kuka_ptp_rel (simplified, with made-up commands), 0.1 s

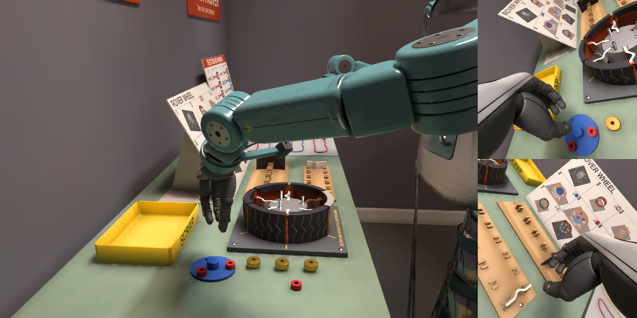R joints -12 47 19 125 57 -72 -5, 381 -374 108, 0 0 -100, 94 34 0, 24, tips 15 27 124, 24 66 125, 6 66 125. L joints 73 47 -83 79 97 -45 -34, 553 219 82, 0 0 -100, -54 84 0, 24, tips 15 -27 125, 24 -66 125, 6 -66 126. Torso joints 341. Base. Camera 421 888 387, 13 -95 -27, -99 -13 -2

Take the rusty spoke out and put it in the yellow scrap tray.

R: PTP_REL {A1 0.04, A2 0.02, A3 -0.03, A4 0.06, A5 -0.03, A6 -0.05, A7 0.08}
L: PTP_REL {A1 1.00, A2 0.48, A3 -2.18, A4 5.95, A5 -5.10, A6 1.49, A7 7.97}
L: GRIP(23.9)
